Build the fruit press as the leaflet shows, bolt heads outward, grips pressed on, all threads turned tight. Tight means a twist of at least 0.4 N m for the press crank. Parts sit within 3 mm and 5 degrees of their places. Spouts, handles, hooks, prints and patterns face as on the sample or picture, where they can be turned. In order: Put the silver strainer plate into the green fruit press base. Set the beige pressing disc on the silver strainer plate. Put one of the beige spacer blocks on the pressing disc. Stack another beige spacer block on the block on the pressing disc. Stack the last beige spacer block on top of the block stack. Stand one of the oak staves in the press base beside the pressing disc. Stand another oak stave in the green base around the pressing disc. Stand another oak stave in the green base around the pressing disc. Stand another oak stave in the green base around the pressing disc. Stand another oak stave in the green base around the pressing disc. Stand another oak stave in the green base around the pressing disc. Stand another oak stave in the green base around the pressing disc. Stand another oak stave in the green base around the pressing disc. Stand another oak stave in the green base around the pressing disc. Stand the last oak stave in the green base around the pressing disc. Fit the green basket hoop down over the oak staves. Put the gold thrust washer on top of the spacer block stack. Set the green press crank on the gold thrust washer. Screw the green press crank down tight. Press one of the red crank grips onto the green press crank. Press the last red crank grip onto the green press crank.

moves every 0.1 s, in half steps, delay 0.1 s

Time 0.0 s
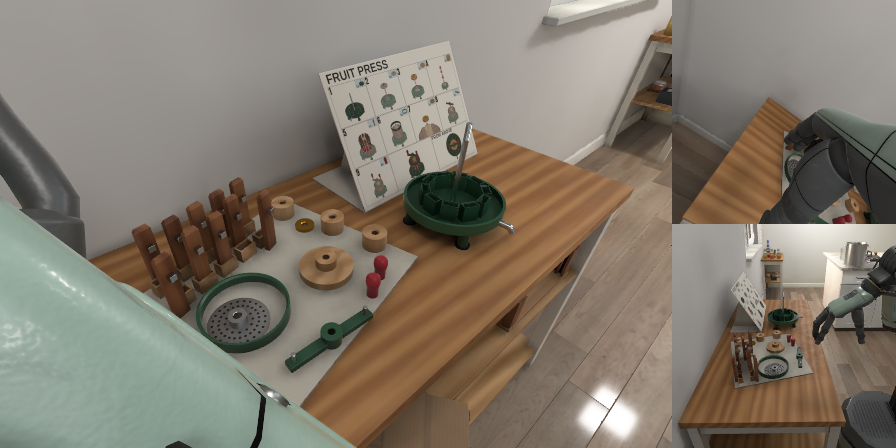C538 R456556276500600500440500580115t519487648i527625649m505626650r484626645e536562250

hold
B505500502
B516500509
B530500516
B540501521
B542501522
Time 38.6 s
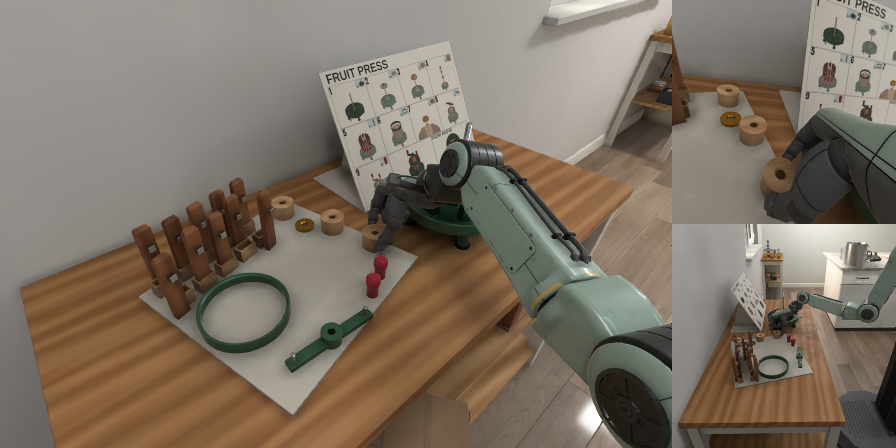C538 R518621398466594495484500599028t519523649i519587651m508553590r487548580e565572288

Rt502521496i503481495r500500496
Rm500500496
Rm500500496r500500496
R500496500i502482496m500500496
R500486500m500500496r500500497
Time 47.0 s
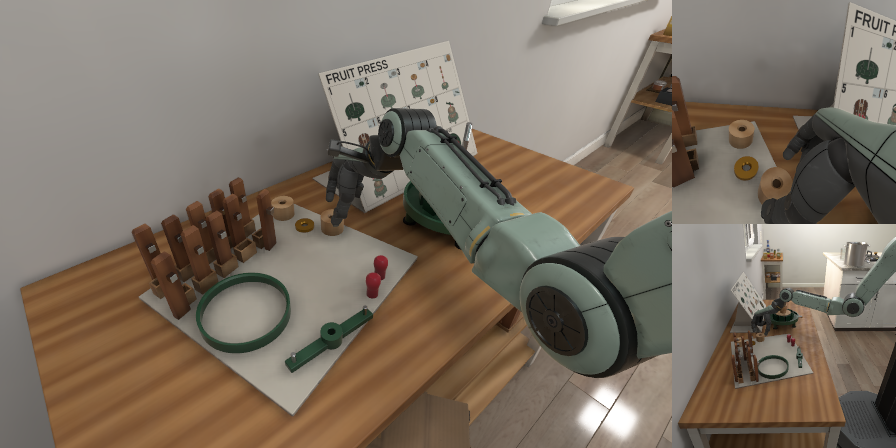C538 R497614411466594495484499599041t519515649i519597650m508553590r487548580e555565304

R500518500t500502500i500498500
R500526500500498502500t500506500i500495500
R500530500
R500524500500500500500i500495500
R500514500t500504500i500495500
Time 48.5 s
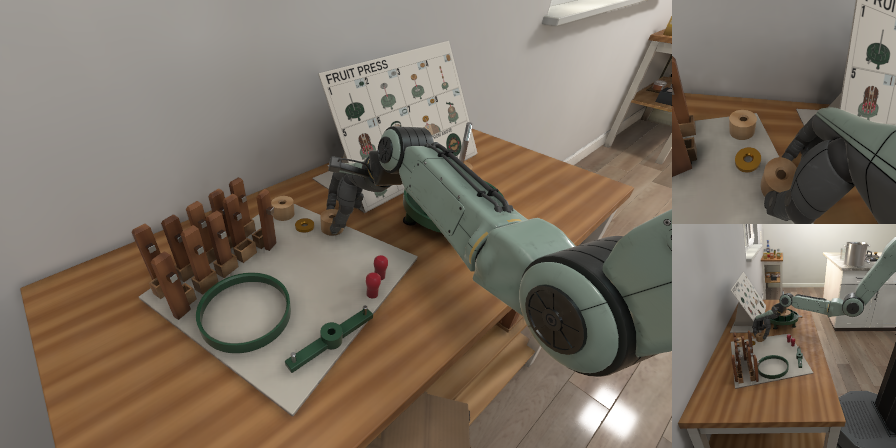C538 R496621411466594495483499599026t520525648i519586650m508552585r487548575e555565304

R504474501m500500496r500500497
R519456502m500500496r500501497
R536438505500502500500
R551424508500504498500m500500497r500501497
R559418510
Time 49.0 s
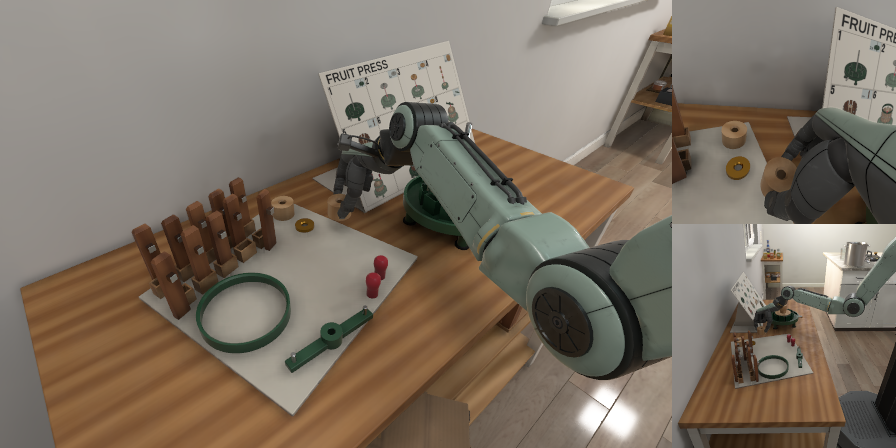C538 R502610412466594496484499599025t520525648i520586650m508552579r487549571e557565304

R566416511500502498500m500501498r500501498
R570416512500504498500
R570416512500504498500m500502498r500502499
R572416512500504498500
R574418511498504498500
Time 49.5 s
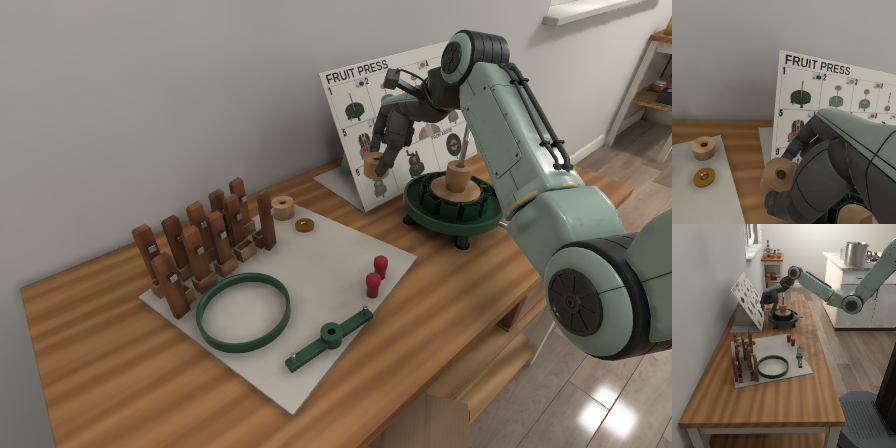C538 R520587415467594497488499599026t520525648i520586650m508554576r487551568e562565307

R578422512498504498500
R581426514500504498500
R582430513500504500500
R583438515500504500500
R582450513498504500500
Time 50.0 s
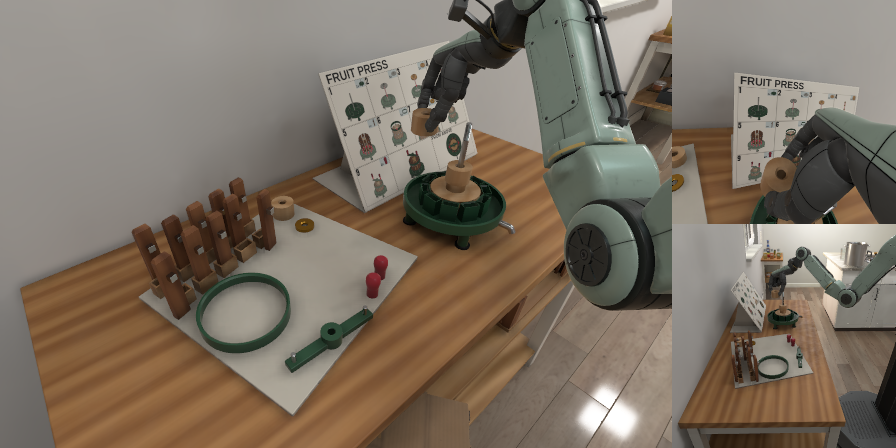C538 R542566418467595499493499600026t520525648i520586650m508554575r487552568e569560315

R576468513498504500500
R566486511500504502500
R553508507500504502500
R538520506
R519516504
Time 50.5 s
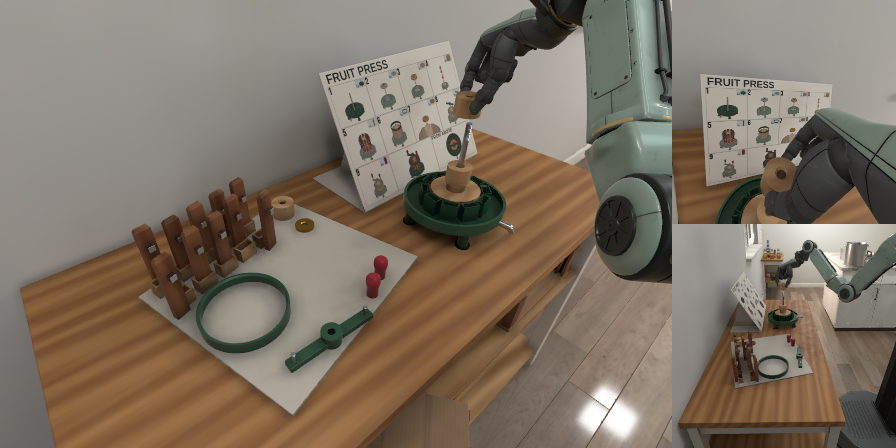C538 R560562421466594500496499600026t520525648i520586650m508554575r487552568e577557320

R504504501500500500500
hold
hold
hold
R500500500
R500502500
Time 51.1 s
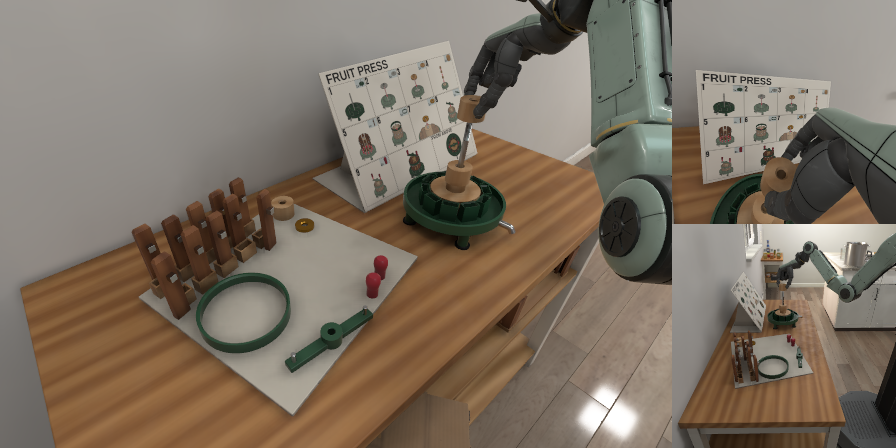C538 R562563421466594499496499600026t520525648i520586650m508554575r487552568e578557319

R500506498
R500508498
R500508498
R500512500
R500516500
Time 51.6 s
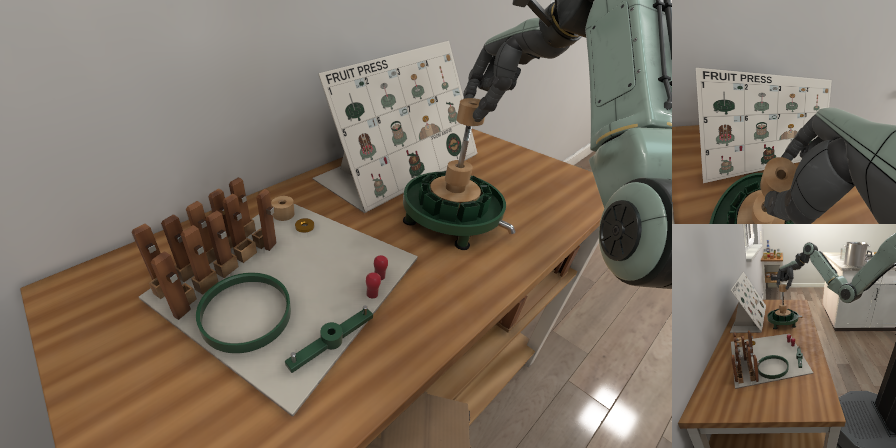C538 R562565421466594499496499600026t520525648i520586650m508554575r487552568e578558318

R500524500
R500536500
R500554498
R500570498
R500570500
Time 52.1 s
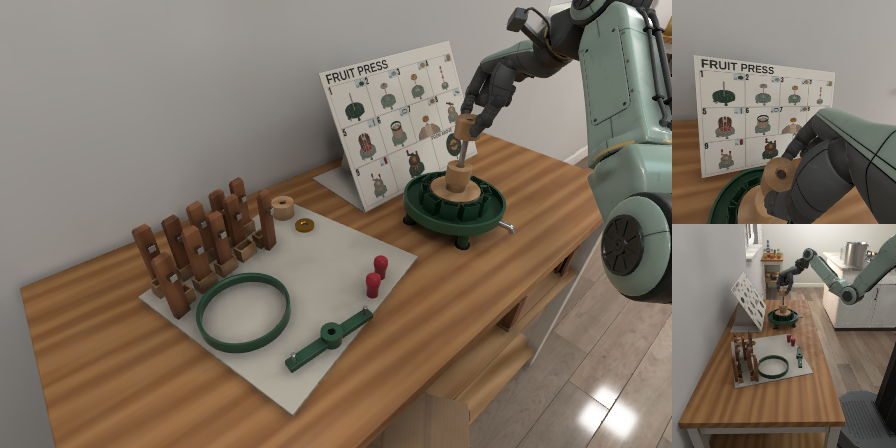C538 R562574421466594499496500600026t520525648i520586650m508554575r487552568e577560315

R500560500
R500542500
R500526498
R500512498
hold
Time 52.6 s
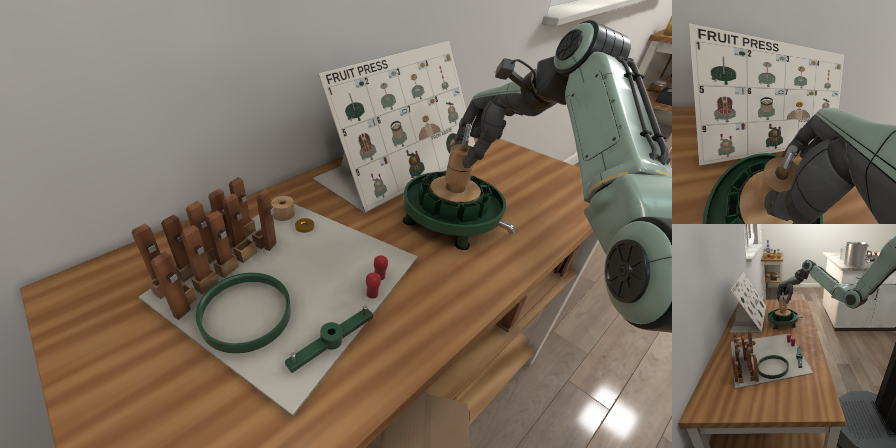C538 R562589421466594499496499600026t520525648i520586650m508554575r487552568e577563310

hold
Rt501510499i501490499
R500500500t499500500i500499500
Rt500499500i500501500
hold
Rt500499500i500501500
hold
Rt500495500i500505500m500500501r500500501
Rt500495500i500506500m500499506r500498505
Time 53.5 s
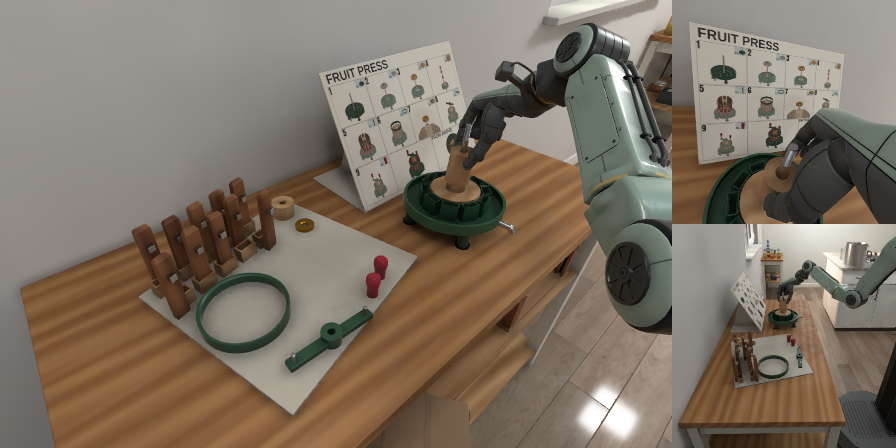C538 R562589421466594499496499600030t519522649i520589650m508554575r487552568e577563310

Rt500496500m500499507r500499506
R500496500m500500507r500499506
R500490500m500500507r500499506
R500480500m500500506r500498505
R500470500m500499505r500499504
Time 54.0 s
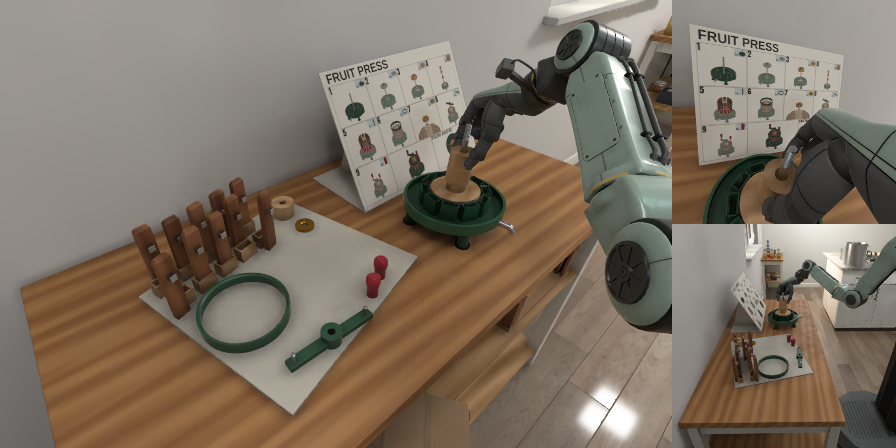C538 R562588421466594499496499600037t519518649i520594650m508553585r487549576e577563310

R502462502
R513456505r500500501
R514454507498498502500
R491458506
R464470503498498502500
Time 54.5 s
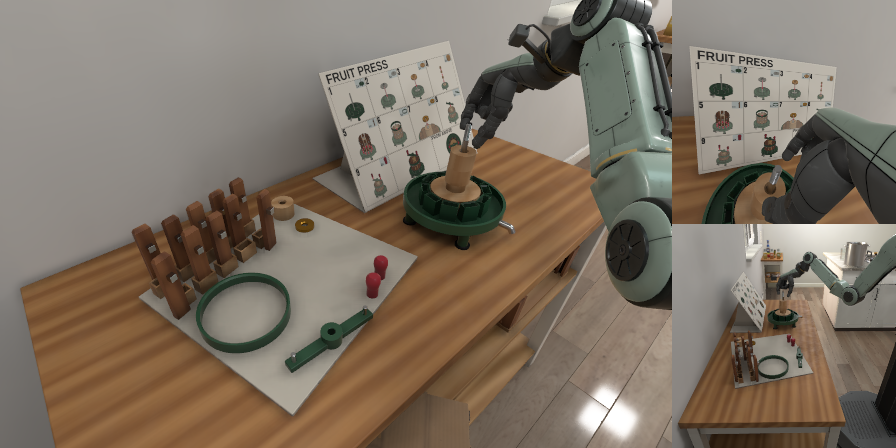C538 R564576422465594499496499600037t519517649i520594650m508552589r487549579e578560314

R435482501498496500500
R415496502500496500500t500498500i500503500
R400514502500496500500
R396528503500496498500t500498500
R396534503500496500500
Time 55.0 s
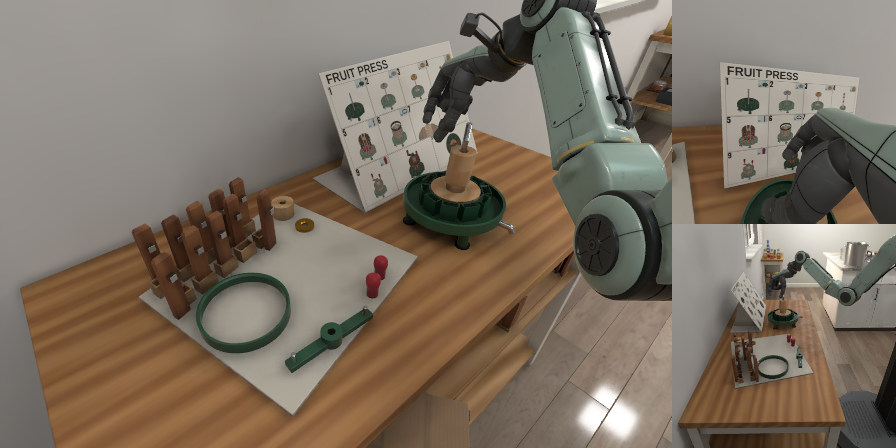C538 R542575423465594497492501600040t519516649i520597650m508552589r487549579e571559317

R398540501500496500500t500499500
R400544500502496500500
R402548500502496502500
R404550502502496502500
R404552502502496500500
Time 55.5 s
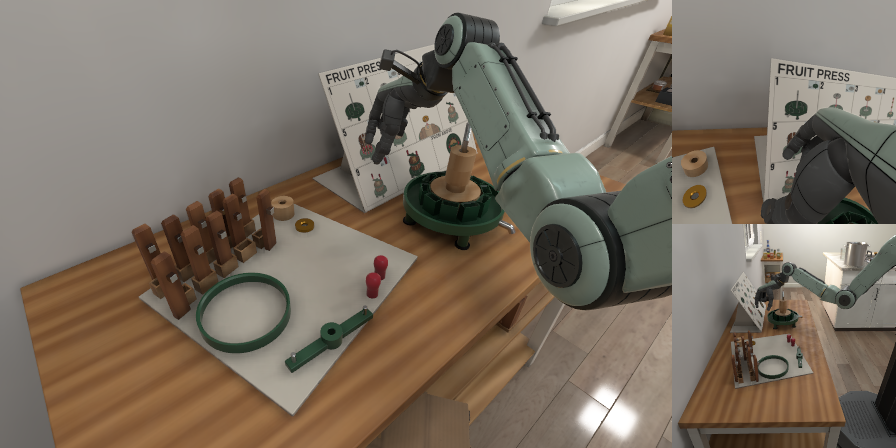C538 R514587423466594495488500599041t520515649i520597650m508552589r487549579e560559316

R404554502
R404554502502498502500
R404554502502498502500
R409554503502498500500
R411554502
